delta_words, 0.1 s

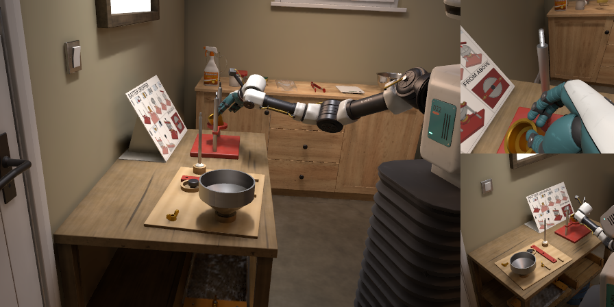R -24 430 1619, -66 75 3, 5 0 100, 12, tips 16 36 122, 24 64 126, 6 62 125, -10 43 56, -22 42 50. Base. Camera 595, 2 36 93, 100 -5 0

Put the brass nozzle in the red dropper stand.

R down 1 near 1 tipaway 0 close 6t500502500i499498499m500498499r500499502l501499502 B500500500
